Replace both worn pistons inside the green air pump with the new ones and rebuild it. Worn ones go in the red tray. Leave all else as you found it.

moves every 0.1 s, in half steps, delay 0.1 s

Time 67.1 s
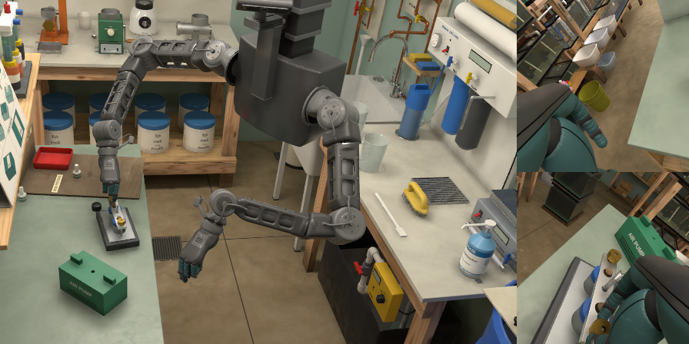C533 R410810666499600500532501405007t517532624i516564625m506544564r490541557e419720766 L486790559500600500554500584015t515475624i515431626m507457574r490460566e589756586

R498500498500416498500
R498500498500400498500e482534431
R501498496500394498500
R501498496500394498500
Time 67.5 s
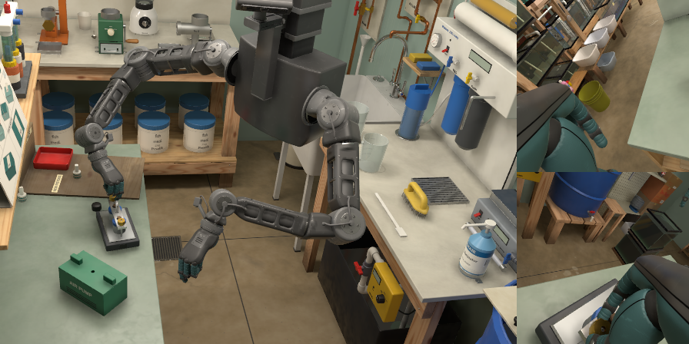C533 R410810666500600500582500443007t517532624i516564624m506545563r490542556e417727756 L486790559500600500554500584015t515475624i515431626m507457574r490460566e589756586

R503500496500394498500
R503500496500394498500
R505498495502394500500t497515495i502486496r500501499e488500418
R505498495502408500500
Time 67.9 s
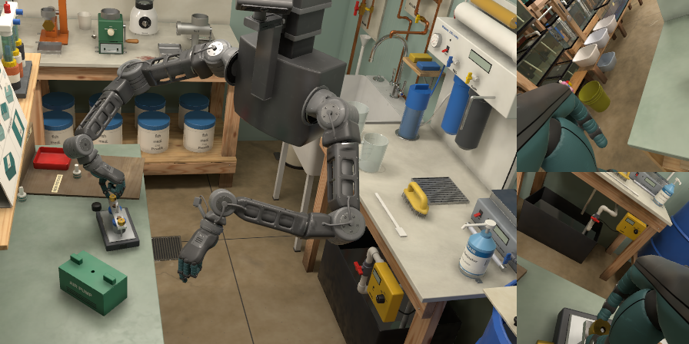C533 R410810666500600499599500517008t517531624i516563624m506545563r490542556e415732739 L486790559500600500554500584015t515475624i515431626m507457574r490460566e589756586

R505498497502446498500
R505500497502480498500
hold
hold
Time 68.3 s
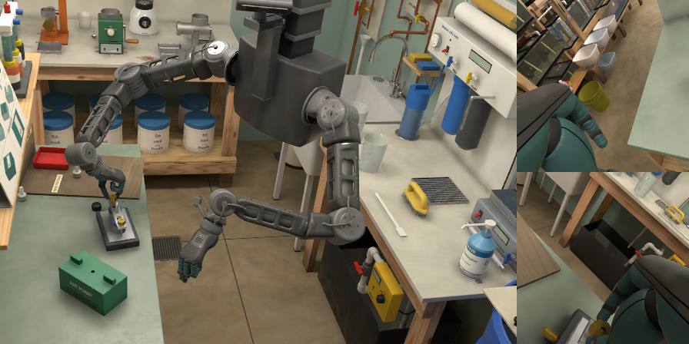C533 R409809666500600500587500549008t517531624i516563625m506545563r490543555e414732730 L485790559500600500554500584015t515475624i515431626m507457574r490460566e589756586

R505498497500502500500t498511497i501492497
R504500499500510500500t499502499i500498499
R504500499500546500500t500498500i500501500
R505500497500582500500t500498500i500502500e502494551
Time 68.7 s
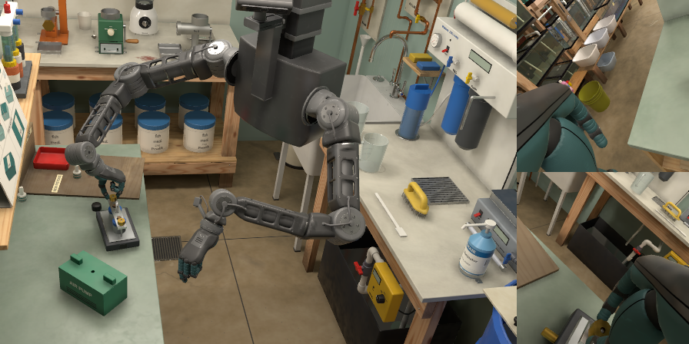C533 R410810666500600500590500543010t517529624i516563624m506545563r490543555e414732731 L486790559500600500554500584015t515475624i515431626m507457574r490460566e589756586

R502500498500602500500
R500498500500606500500i500501500
R502500502500604500500
R500500500500604500500
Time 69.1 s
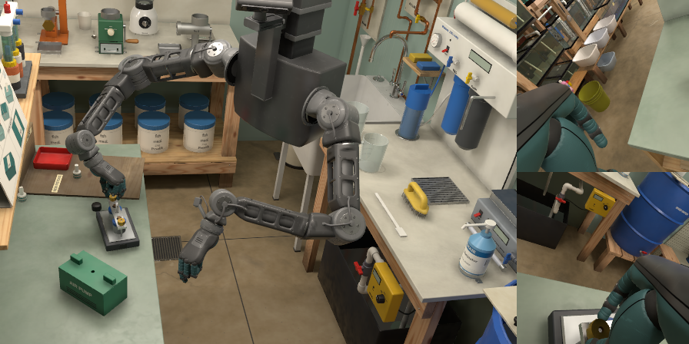C533 R410809666499600500595501470013t516527624i516565625m506545563r490543555e414730745 L486790559500600500554500584015t515475624i515431626m507457574r490460566e589756586

R500500500498606500500i500499500e516460581
R500500500498602500500
R502500502498586500500
R502500500500570502500
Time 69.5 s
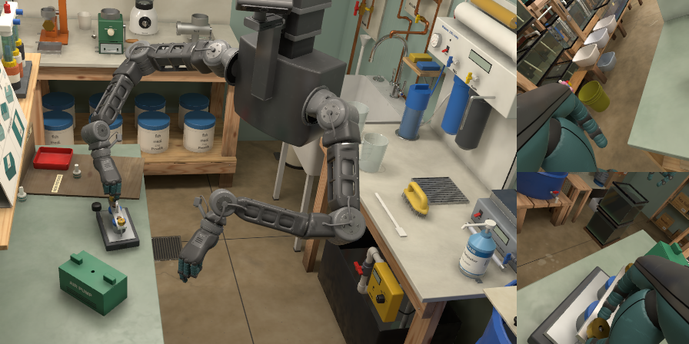C533 R410809666500600501549500413012t517528624i516565625m506545563r490543555e417723761 L486790559500600500554500584015t515475624i515431626m507457574r490460566e589756586

R500500500500562502500
R500500500500558500500
R500500500500554500500
R502500500500552500500e511504517
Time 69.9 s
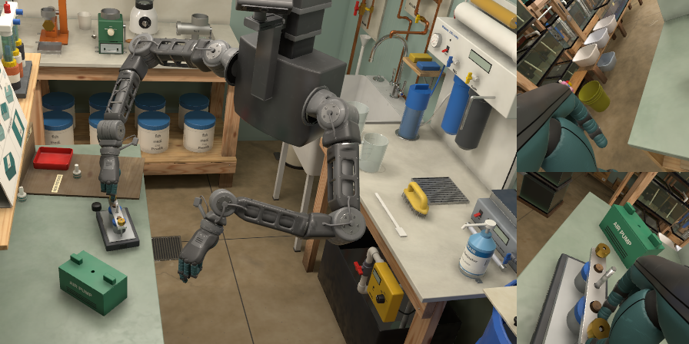C533 R410810666500600501511501401012t517528624i516566625m506545563r490543555e419718767 L486790559500600500554500584015t515475624i515431626m507457574r490460566e589756586

R502498500498552500500i500498500
R502500500500556500500i500499500e515522515
R498500500500564500500e518538510
R498502500500570502500i500498499e521550506
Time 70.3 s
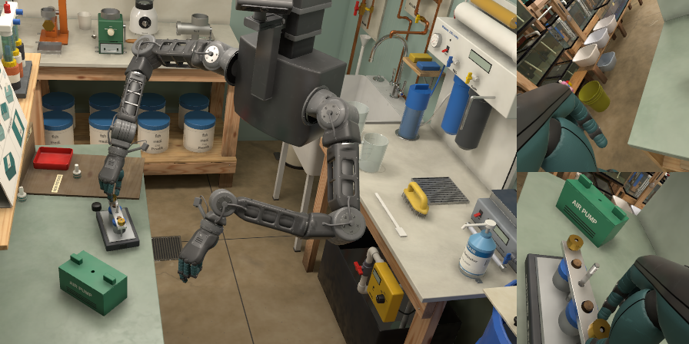C533 R410809666501600501466501406012t517528624i516565625m506545563r490543555e422720770 L486790559500600500554500584015t515475624i515431626m507457574r490460566e589756586

R498500500500578502500
R498498500500592502500
R498498502500602502500
R500500500500606502500
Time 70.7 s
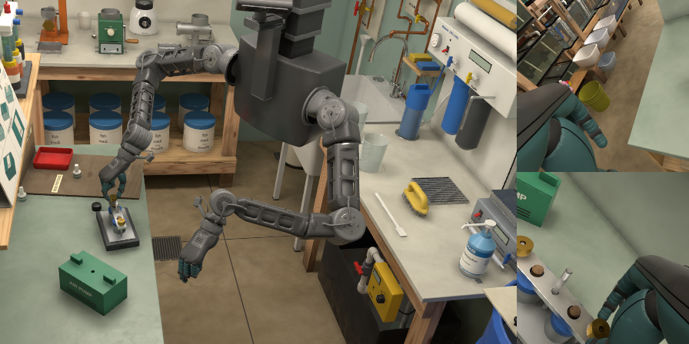C533 R410809666500600500418500443012t517528624i516565625m506545563r490543555e426733769 L486790559500600500554500584015t515475624i515431626m507457574r490460566e589756586

R502502500502582500500
R502500500502540500500
Ri501497500
R502502500
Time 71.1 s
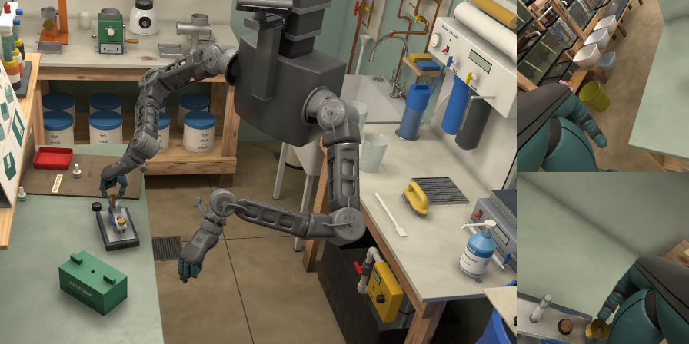C533 R410809666500600500401500487012t517528624i516566625m506545563r490543555e430748761 L486790559500600500554500584015t515475624i515431626m507457574r490460566e589756586

hold
Rt498504500i499502500m500499512r500497511
R502502500500498500500
R502502500500496500500i499502500
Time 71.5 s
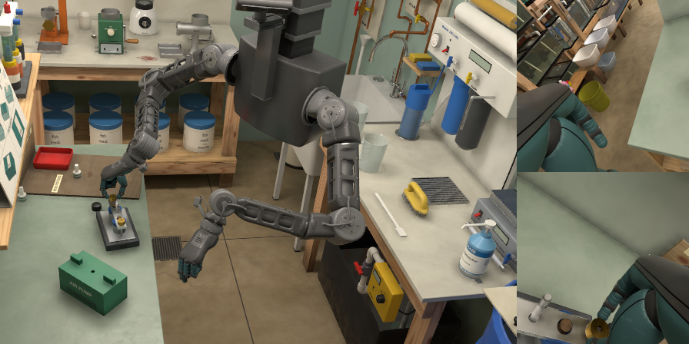C533 R410809666500600500401500487011t516529624i516567625m506543569r490541561e430748761 L486790559500600500554500584015t515475624i515431626m507457574r490460566e589756586

R500502500500496500500t500502499i500494499m500500502r500500502
R498502500500474500500t500507498i501490498m500500497r500500498
R498502500500434500500t500504499i501493499r500500497
R500500502500406498500t500505499m500500497r500500497
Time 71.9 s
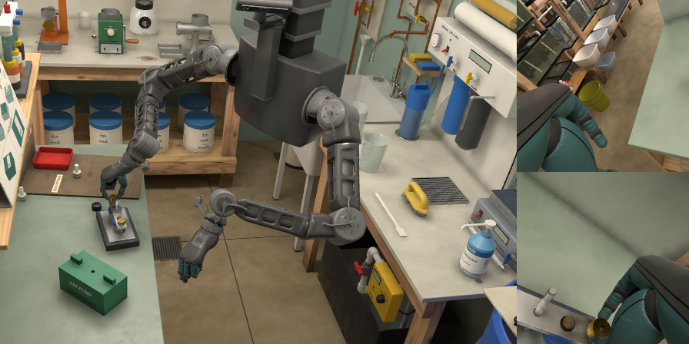C533 R410810666500600500404500472009t516530624i515565625m507543572r490540565e430746762 L486790559500600500554500584015t515475624i515431626m507457574r490460566e589756586

R500500502500396498500t500507498i501495499m500500497r500500497
R500500502500402498500t499509497i501493498m500500497r500500497
R500500502498416500500t499510497i501492497m500500497r500500497e481436512
R500500502498428500500t499510497i501490497m500500497r500501497e480446500
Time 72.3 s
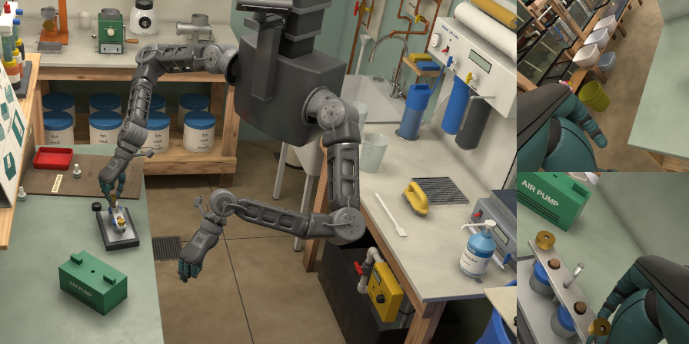C533 R410810666500600501446501416008t517531624i516565625m507544568r490540561e425729771 L486790559500600500554500584015t515475624i515431626m507457574r490460566e589756586

R498498502498436498500t499511497i501489497m500500497r500501497e479454492
R496498499500442498500i502488497m500500497
R496500499500446500500m500500497r500501498
R496500499498448500500m500501498
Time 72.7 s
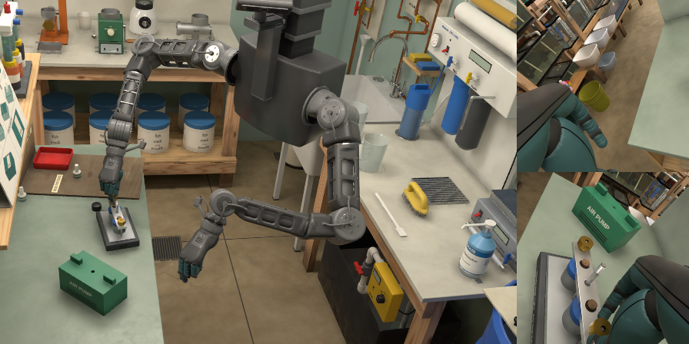C533 R410810666500600501489501401008t516531624i516564625m507544565r490541557e421720770 L486790559500600500554500584015t515475624i515431626m507457574r490460566e589756586

R496500499498446500500
R496500499500440500500t499512497i501489497m500501499r500501499
R498498498500434498500
R498498498500428498500
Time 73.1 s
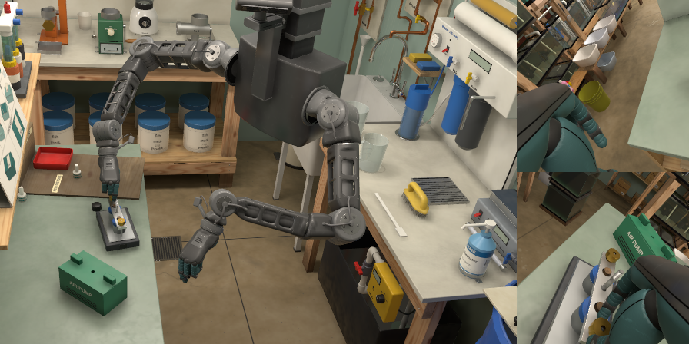C533 R410810666500600501531501405008t517532624i516565625m507545563r490542556e420721767 L486790559500600500554500584015t515475624i515431626m507457574r490460566e589756586

R498500498500414500500
R498500498500402500500
R498500498500396498500e482536419
R501500496500394498500
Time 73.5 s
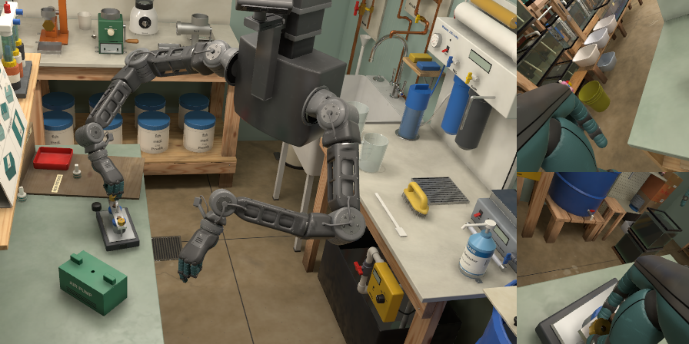C533 R410810667499600500576501435008t516532624i516565625m507545563r490543556e418728757 L486790559500600500554500584015t515475624i515431626m507457574r490460566e589756586

R501500496500394498500
R503500496500394498500e488516412
R503500496502394498500
R503500496502406498500e492498429
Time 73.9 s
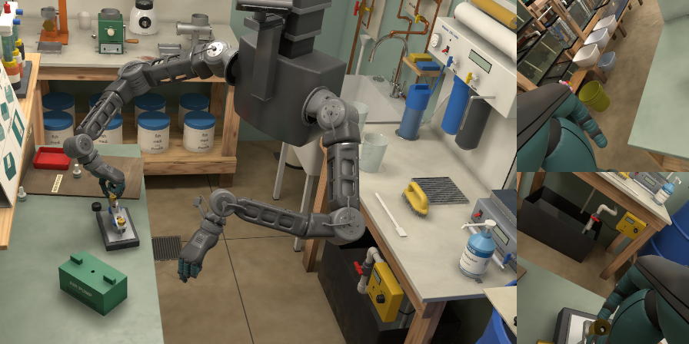C533 R409809666500600499599500517008t516531624i516564625m507545563r490543556e415733740 L486790559500600500554500584015t515475624i515431626m507457574r490460566e589756586

R505500497502444498500
R504500499
hold
hold
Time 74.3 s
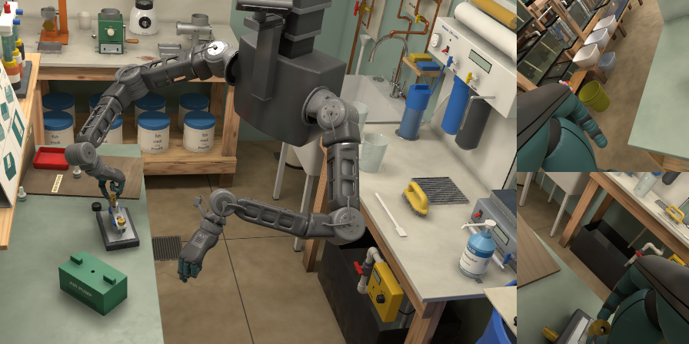C533 R409809666500600500587500549008t517531624i516564625m507545563r490543556e414733730 L486790559500600500554500584015t515475624i515431626m507457574r490460566e589756586

R504500499t499508497i501493498
R502500498500510500500t500502500i500498500
R502500498500546500500t500499500i500502500
R502500498500582500500t500498500i500502500
R502500498500600500500
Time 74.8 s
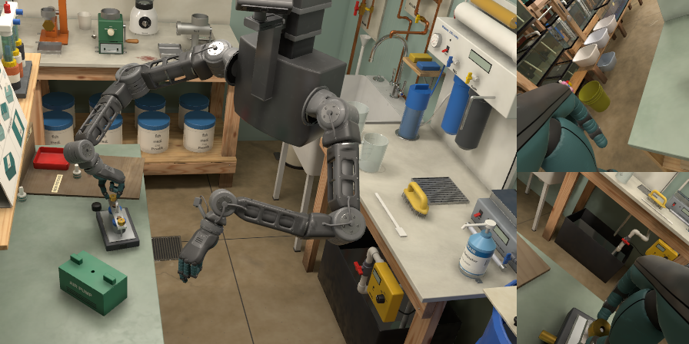C533 R409809666500600500596500528011t516529624i516566625m507545563r490543556e414733733 L486790559500600500554500584015t515475624i515431626m507457574r490460566e589756586

R502500498500604500500e508482581
R500500500498606500500i500499500
R500500500498606502500
R502500500500604502500
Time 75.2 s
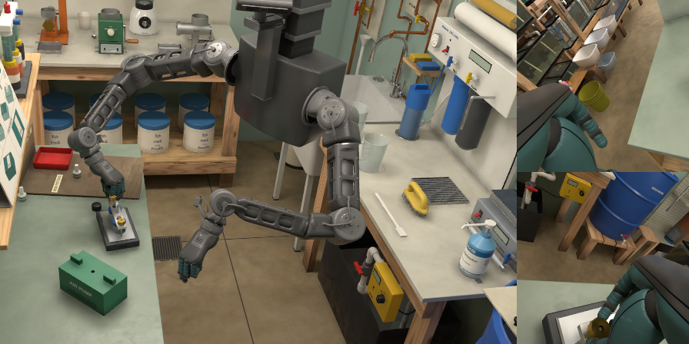C533 R410810666500600500588500452013t516528624i516566625m507545563r490543556e416730749 L486790559500600500554500584015t515475624i515431626m507457574r490460566e589756586

R500498500498602500500
R500498500498588500500
R500500500500572502500
R500500500500562502500
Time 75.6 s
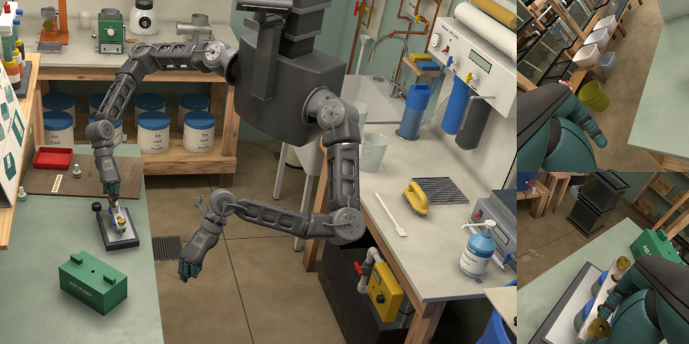C533 R410809666500600501537501407012t516528624i516566625m507545563r490543556e419723764 L486790559500600500554500584015t515475624i515431626m507457574r490460566e589756586

R500500500498558500500i500498499
R502500500498556500500
R502498500500554500500
R502500498500554500500e513514515
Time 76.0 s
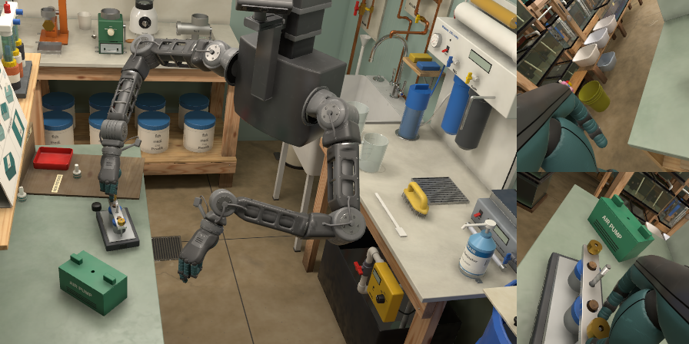C533 R410809666500600500495500400012t516528624i515566624m507545563r490543556e420719769 L486790559500600500554500584015t515475624i515431626m507457574r490460566e589756586

R500500498500560500500e520532514
R502502500500566500500e524546513
R498500500500572502500e527558508
R498500500500584502500i500498500
